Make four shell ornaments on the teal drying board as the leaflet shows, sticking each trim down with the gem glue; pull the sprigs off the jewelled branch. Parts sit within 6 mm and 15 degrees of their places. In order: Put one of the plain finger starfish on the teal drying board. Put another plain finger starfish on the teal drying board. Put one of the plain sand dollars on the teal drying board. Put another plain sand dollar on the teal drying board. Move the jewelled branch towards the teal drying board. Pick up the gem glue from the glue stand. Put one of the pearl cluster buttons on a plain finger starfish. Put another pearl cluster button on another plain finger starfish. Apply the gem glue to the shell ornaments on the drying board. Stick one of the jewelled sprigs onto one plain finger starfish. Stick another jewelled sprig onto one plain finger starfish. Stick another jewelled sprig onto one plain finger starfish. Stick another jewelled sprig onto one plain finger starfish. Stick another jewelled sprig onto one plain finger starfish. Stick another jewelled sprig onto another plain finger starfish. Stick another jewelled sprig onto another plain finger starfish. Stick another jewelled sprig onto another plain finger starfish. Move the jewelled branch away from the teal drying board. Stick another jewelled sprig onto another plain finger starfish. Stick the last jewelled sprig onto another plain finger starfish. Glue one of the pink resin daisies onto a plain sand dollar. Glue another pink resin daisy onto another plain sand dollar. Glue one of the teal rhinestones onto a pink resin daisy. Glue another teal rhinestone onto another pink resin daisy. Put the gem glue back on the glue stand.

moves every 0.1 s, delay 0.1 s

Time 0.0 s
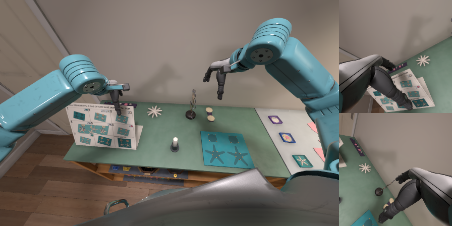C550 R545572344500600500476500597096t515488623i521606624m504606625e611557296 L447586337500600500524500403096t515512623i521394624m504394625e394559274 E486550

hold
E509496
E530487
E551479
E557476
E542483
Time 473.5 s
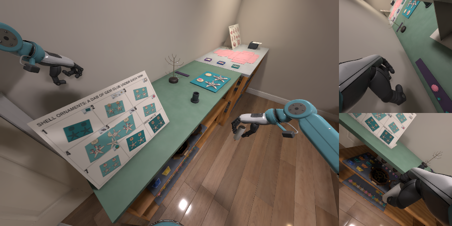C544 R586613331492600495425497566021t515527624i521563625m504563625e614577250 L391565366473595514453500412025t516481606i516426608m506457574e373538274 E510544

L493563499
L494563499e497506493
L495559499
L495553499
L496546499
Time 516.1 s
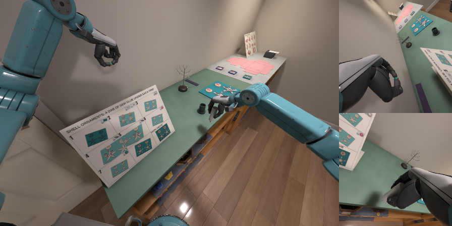C544 R559604356491600502467495594021t515527624i521563625m504563625e606565270 L442546370484598508453500412002t518466606i519443608m507455563e402545305 E510544

L538494493
L538497492
L538500492
L538503493
L538505494
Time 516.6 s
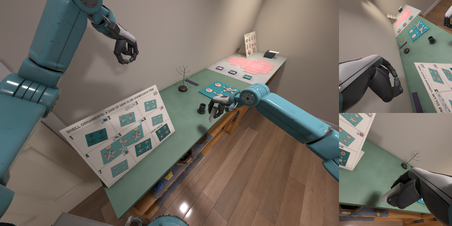C544 R559605356491600502467495594021t515527624i521563625m504563625e606565270 L462543366484598508453500412002t518466606i520443608m507455563e414543310 E510544

L538507494
L537509495
L536512496
L536514496
L536515496
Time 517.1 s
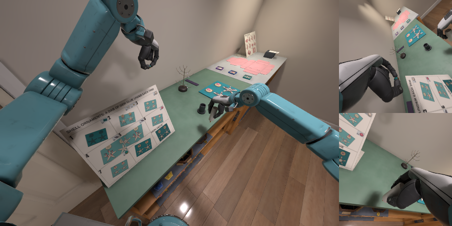C544 R559605356491600502467495594021t515527624i521563625m504563625e606565270 L482547363484598508453500412002t518466606i520443608m507455563e426544314 E510544

L536516497
L535518498e522503502
L534519498
L533520498
L532522499e520503500
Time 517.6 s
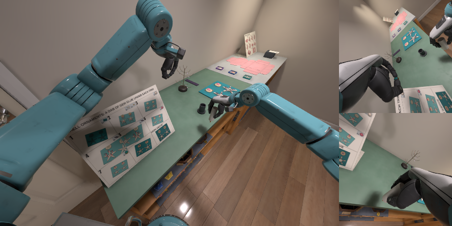C544 R559605356491600502467495594021t515527624i521563625m504563625e606565270 L501556361484598508453500412002t518466606i520443608m507455563e439546315 E510544

L532522500e517499499
L531522499e520501499
L529522499
L528523500
L525519501
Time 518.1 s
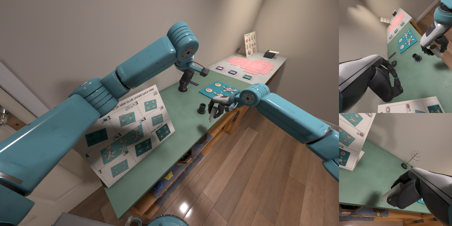C544 R559605356491600502467495594021t515527624i521563625m504563625e606565270 L518568360484598508453499412002t518466606i520443608m507455563e450548314 E510544

L521516500
L516513499
L513510499
L507506500
hold
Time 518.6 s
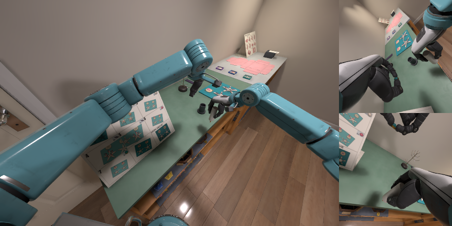C544 R559604356491600502467495594021t515527624i521563625m504563625e607565270 L529577360484598508453500412002t518466606i520443608m507455563e459550312 E510544

L500500500
hold
hold
B502498501
B506494502
B510489504
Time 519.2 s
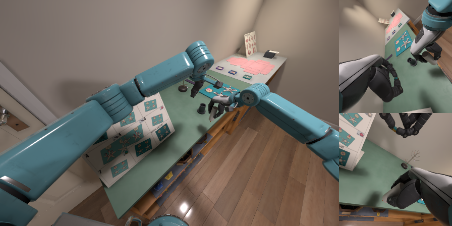C544 R559604356491600502467495594021t515527624i521563625m504563625e607565270 L530577360485598508453500412002t518466606i520443608m507455563e460551312 E510544

B515485506
B519481507
B523477508
B527473510
B531469512
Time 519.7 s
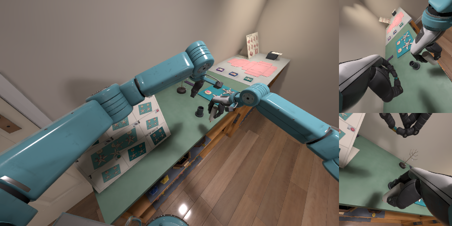C544 R559604356491600502467495594021t515527624i521563625m504563625e607565270 L530577360485598508453500412002t518466606i520443608m507455563e460551312 E510544

B535465513
B538462514
B540460515
B542458516
B545456517
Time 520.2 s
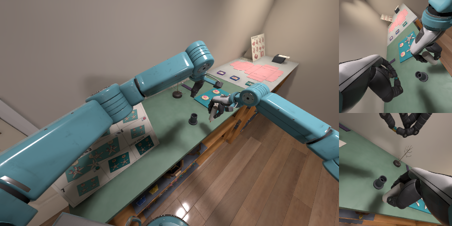C544 R559604356491600502467495594021t515527624i521563625m504563625e606565270 L530577360485598508453500412002t518466606i520443608m507455563e459551312 E510544

B547454518
B548452518
B549451518
B550451519
B550451519
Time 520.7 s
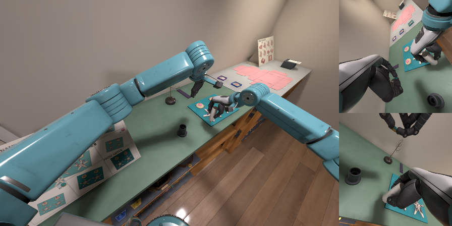C544 R559604356491600502467495594021t515527624i521563625m504563625e609565273 L530577360485598508453500412002t518466606i520443608m507455563e462551314 E510544

B550451518
B549451518
B548452518
B547453518
B546455517
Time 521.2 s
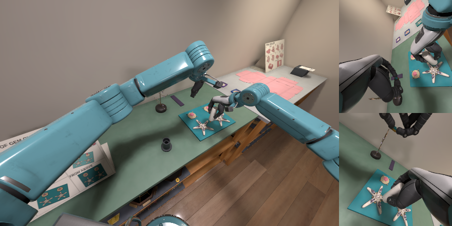C544 R558604356491600502467495594021t515527624i521563625m504563625e606565270 L530577360485598508453500412002t518466606i520443608m507455563e459551312 E510544

B543457516
B540460515
B538463514
B535466513
B531469512
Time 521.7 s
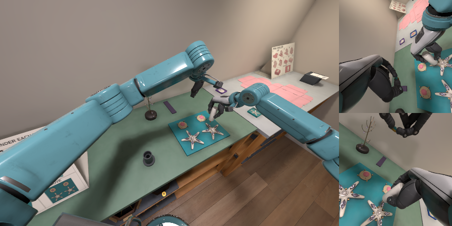C544 R559604356491600502467495594021t515527624i521563625m504563625e608565272 L530577360485598508453500412002t518466607i520443608m507455563e461551313 E510544

B527472511
B523476509
B519481507
B515485506
B511489504
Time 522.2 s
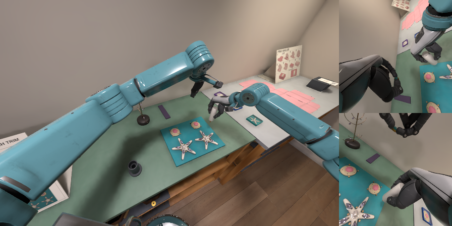C544 R558605356491600502467495594021t515527624i521563625m504563625e607565270 L530577360484598508453500412002t518466607i520443608m507455563e460551312 E510544

Lt501496499 B507493502
hold
hold
R498499499 L499498499t500494498
R492500499 L500493500
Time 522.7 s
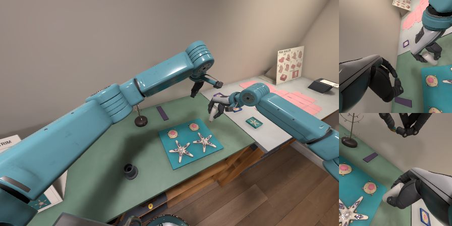C544 R559604356491600502467495594021t515527624i521563625m504563625e607565270 L530577360485598508453500412002t519467608i520445606m507455563e459551312 E510544

R483502498 L501487501
R472503496 L500480500
R462503494 L500474499t500493496i500505498
R454504492 L500468500
R448505491 L500465500
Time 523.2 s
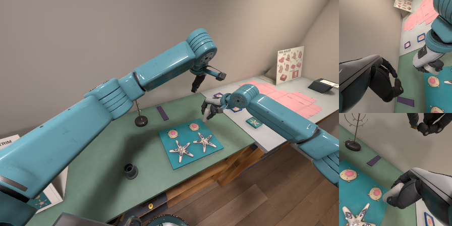C544 R545606354491600502467495594021t515527624i521563625m504563625e600568274 L530567360485598508453500412002t518467608i519445606m507455563e462544312 E510544

R445505492 L499464500e502471499
R445504492 L500464500e500463498
R449504492 L500465500e499463496
R454505492 L500467499e502466495
R461509494 L500471500e503471494
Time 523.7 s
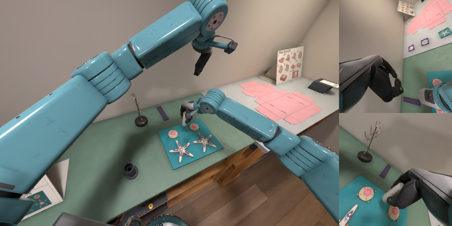C544 R519608351491600502468496594021t515527624i521564625m504563625e587571280 L530550360484598508453500412002t518467608i519445607m507455563e463530311 E510544

R470512496e479504505 L500476500e502475493
R483514497 L500482500e502482495
R494512499 L500486500e501488495
R499510499 L500493500e500492497
R500504501 L500497501e499493498
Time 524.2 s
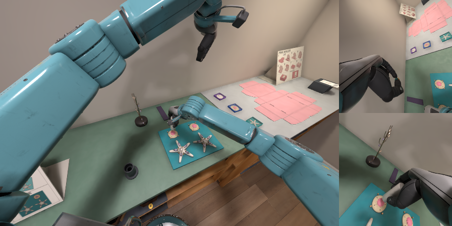C544 R505614349491600502468496594021t515527624i521563625m504563625e577573282 L530538360484598508453500412002t518467608i519445607m507455563e464518308 E510544

hold
L500499500
hold
hold
hold
hold
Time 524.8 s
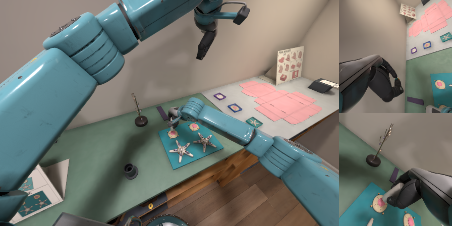C544 R505615349491600502467495594021t515527624i521563625m504563625e577574282 L530537360484598508453500412002t518467608i519445607m507455563e464516307 E510544

Li501504499
hold
hold
hold
R501501500 Li500506497
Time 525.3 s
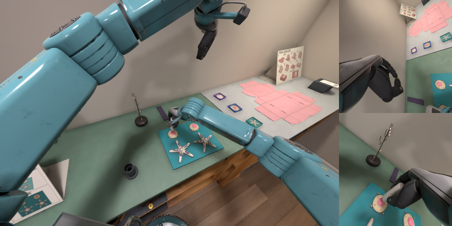C544 R505615349491600502467495594021t515527624i521563625m504563625e577574282 L530537360484598508453500412002t518466607i519444608m507455563e464516307 E510544

R502503501501500499500
R502504501
R501505501
R501505500
R500505500
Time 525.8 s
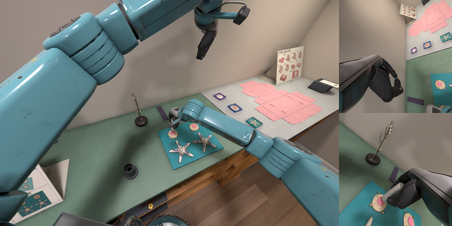C544 R506617349492600502467495594021t515527624i521563625m504563625e577575282 L530537360484598508453500412002t518467607i518444608m507455563e464516307 E510544

R500505500
R500505500
R500505500
R500506500
R500500500
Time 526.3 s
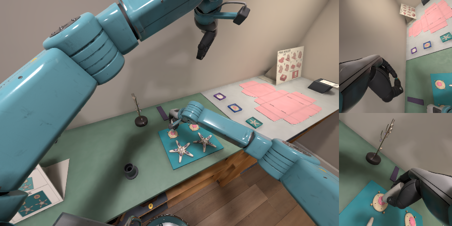C544 R506619349491600503467494594020t515527624i521564625m504562625e577576281 L530537360484598508453500412002t518467607i518444608m507455563e464516307 E510544

hold
R501500500
hold
hold
hold
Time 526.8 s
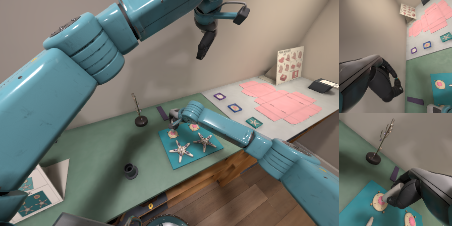C544 R506619349492600503467495594021t515527624i521563625m504563625e577575281 L530537360484598508453500412002t518467607i518444608m507455563e464516307 E510544

R500493500 L498506499500501500500
R503486498 L496514498500503500500
R512483494 L494521498500505500500
R523484488 L493527497500506500500
R534490482 L492532496500507500500
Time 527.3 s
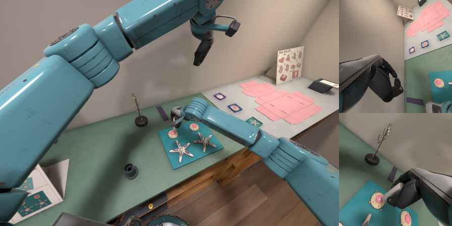C544 R511612346492600503467495594021t515527624i521563625m504563625e583574280 L527546359485598510447500415002t518467607i518444608m507455563e457522311 E510544

R541496477 L491535496499507500500
R544499475e544498476 L490536496499508500500
R545500475 L490536495500508500500
R542500477 L490536495500508500500e478521504
R537500480 L490537496499508500500e478520502
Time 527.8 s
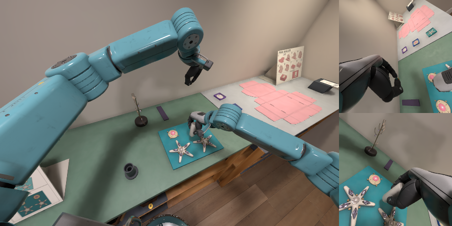C544 R534611333492600503468494594021t515527624i521563625m504563625e605573266 L522565357486598512435500424002t518467607i518444608m507455563e444535315 E510544

R532500483 L490537496499508500500
R526501486 L490536496500508500500
R520501489 L490536496500508500500
R515500492 L489537496499508500500
R508500496 L489537496499508500500
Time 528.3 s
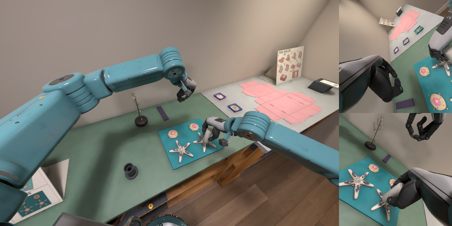C544 R547611326492600503467495594021t515527624i521563625m504563625e616570256 L517584355488598513424500434002t518467607i518444608m507455563e434547315 E510544

L490536496500508500500
L490536496500508500500e484517495
L490536496500508499500e485516494
L490536496500508499500e486517494
L490537495500508500500e488517494
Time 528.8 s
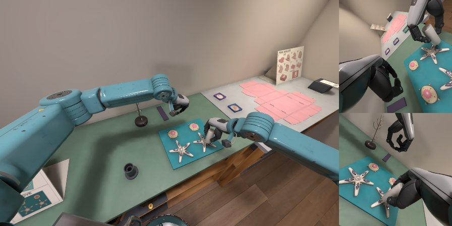C544 R548611326492600503467495594021t515527624i521563625m504563625e616570255 L512602353491599515416500445002t518467607i518444608m507455563e427555312 E510544

L490537496500508500500e489516493
L490536496500508500500
L490534496500507500500
L492533497500507500500
R500500500 L494529498500506500500
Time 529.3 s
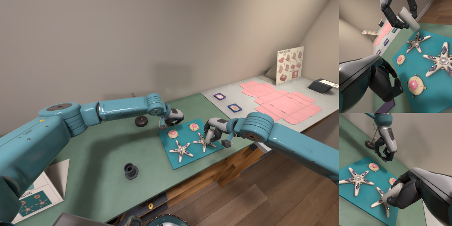C544 R548612326492600503467495594021t515527624i521563625m504563625e616570255 L507623351493598516409500460002t518467607i518444608m507455563e421565308 E510544

L496524498500504500500
L498518499
L499514500t499494497i501506496
L500508500
L500504500
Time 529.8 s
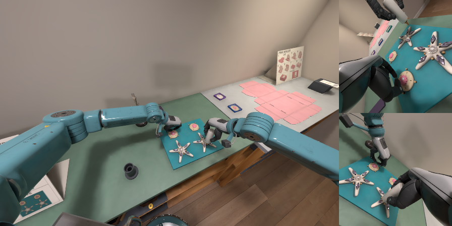C544 R548612326492600503467495594021t515527624i521563625m504563625e616570255 L505633350493598516407500463002t517467607i518444608m507455563e421569307 E510544

hold
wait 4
L500500499
L501502498
L502504497
L502504498
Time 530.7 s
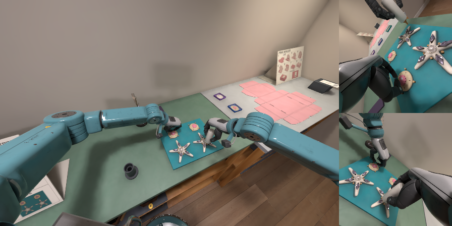C544 R548612326492600503467495594021t515527624i521563625m504563625e616570255 L506634350493598516407500463002t517467607i518444608m507455563e422570306 E510544

L501504499
L501505499
hold
L500501500
hold
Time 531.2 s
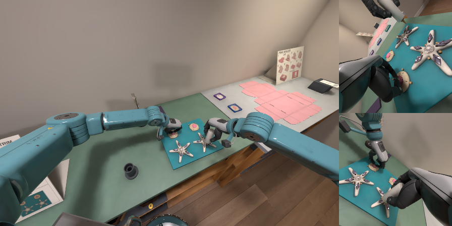C544 R548612326492600503467495594021t515527624i521563625m504563625e616570255 L506636349493598516407500463002t517467607i518444608m507455563e422571306 E510544

hold
Lt500497498i501503498
Lt501500500i500501500
Lt500501500i500499500
Lt500502500i500498500
Lt500503500i500497500
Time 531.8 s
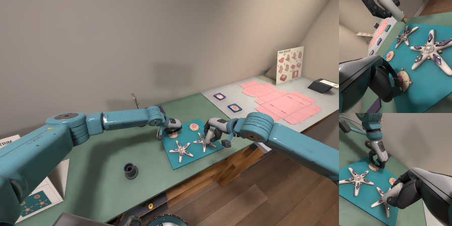C544 R548612326492600503467495594021t515527624i521563625m504563625e616570255 L506636349493598516407500463003t517467607i519443608m507455563e422571306 E510544

Lt500506500i499491500m500501505
Lt500504500m500500506
Lm500500506
Lm500500506
Lt500499499m500501505
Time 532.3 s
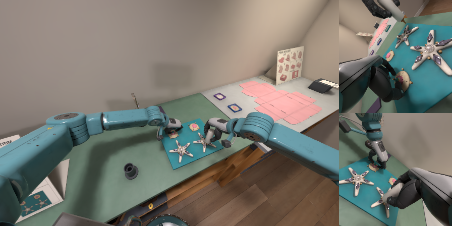C544 R548612326492600503467495594021t515527624i521563625m504563625e616570255 L506636349493598516407500463012t517472607i518434608m507456569e422571306 E510544

hold
Lm500500502
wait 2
L500492500
L499483501
L496473507
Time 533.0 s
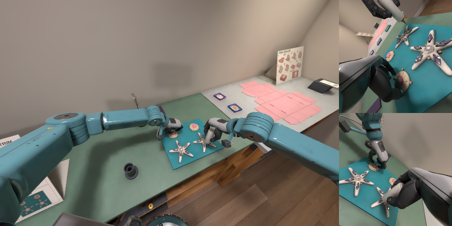C544 R548612326492600503467495594021t515527624i521563625m504563625e616570255 L506633349493598516407500463011t517472606i518434608m507456574e421569306 E510544

L493466513501499500500t500501500e493479507
L489458520501498500500
L486453525501498501500
L484450528501498501500
L482450529501497501500
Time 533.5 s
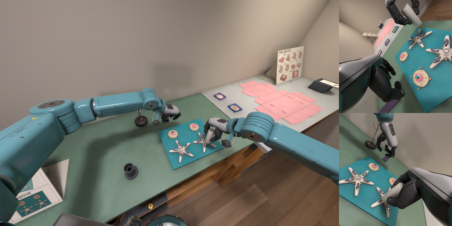C544 R548611326492600503467495594021t515527624i521563625m504563625e616570255 L502614357493598518408500461012t517472606i518434608m507456574e418559309 E510544

L480450528
L477450527501498500500
L474451525501497501500
L471452522501497501500e493474499
L465454517501498501500
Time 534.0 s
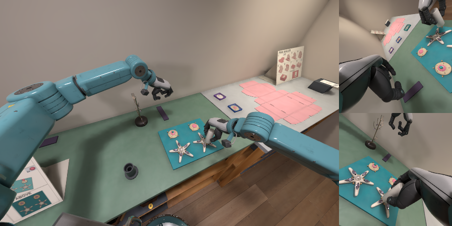C544 R548611326492600503467495594021t515527624i521563625m504563625e616570255 L490588372491598519410500457012t517472606i518434608m507456574e416547311 E510544

L460458511501498501500
L460466506501497500500
L462472502501498500500
L467478499501498501500
L472483498
